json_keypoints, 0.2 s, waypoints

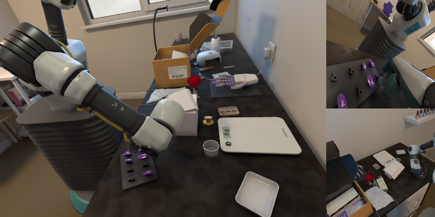R 430 -325 770, -10 12 -99, -80 58 15, 1, tips 18 35 107, 18 57 109, 7 45 64, -10 42 57, -22 41 52. Base. Camera 596 -733 1195, -14 83 -55, 99 6 -16
{"arm": {"points": [442.6, -338.9, 888.1, 438.9, -330.6, 768.0, 422.0, -318.4, 771.2], "thumb": [18.0, 34.6, 106.5], "index": [18.4, 56.5, 108.5], "middle": [6.8, 44.9, 63.8], "ring": [-10.4, 42.2, 56.9], "little": [-21.8, 41.3, 51.8]}, "base": [0.0, 0.0, 0.000]}

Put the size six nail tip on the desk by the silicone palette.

{"arm": {"points": [442.6, -339.7, 899.3, 438.5, -331.1, 779.2, 422.5, -319.6, 782.3], "thumb": [18.0, 39.6, 104.5], "index": [19.4, 51.5, 105.4], "ring": [-10.3, 43.1, 56.3], "little": [-21.4, 41.3, 51.5]}, "base": [0.1, 0.3, 0.000]}
